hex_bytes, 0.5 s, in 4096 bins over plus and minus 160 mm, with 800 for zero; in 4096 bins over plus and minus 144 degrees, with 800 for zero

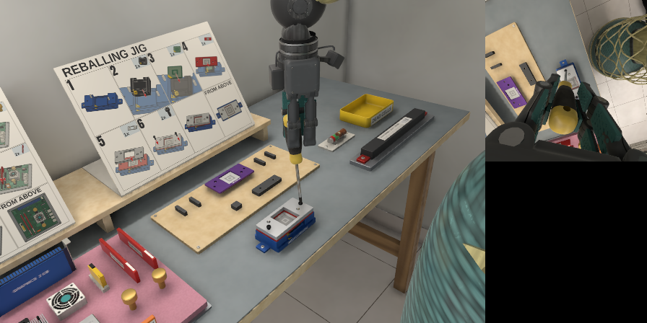R 72 360 667, -1 100 0, 10 0 -100, 31. Camera 570, -5 53 85, 100 9 0

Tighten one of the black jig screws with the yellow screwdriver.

7FF7FD7CC800802550CBD
